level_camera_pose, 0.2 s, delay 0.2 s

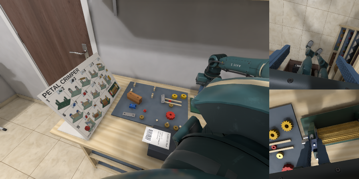R 390 479 516, 0 100 -1, 95 0 -30, 14. L -466 288 -59, 0 100 0, 32 0 95, 110. Base. Head -42 41. Camera 586, 0 66 76, 100 0 0
R598620379500600499595500470014 L384572235500600500532500595110 B500500500 E500500

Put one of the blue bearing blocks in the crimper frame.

R590611379500600499598500479014
